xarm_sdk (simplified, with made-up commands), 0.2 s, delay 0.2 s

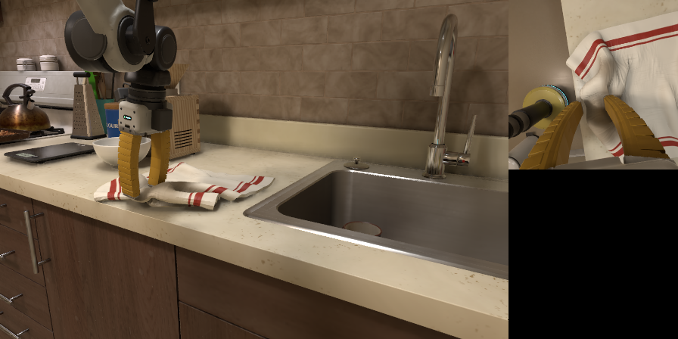R 278 510 941, -11 9 -99, 67 74 0, 43. Camera 330 -176 1152, 22 94 -25, 97 -23 0
arm.set_servo_cartesian([277.7, 510.3, 940.9, -179.9, -8.1, 137.7])
arm.set_gripper_position(330)

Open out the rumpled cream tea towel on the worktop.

arm.set_servo_cartesian([278.5, 510.9, 954.1, -180.2, -8.1, 137.7])
arm.set_gripper_position(360)
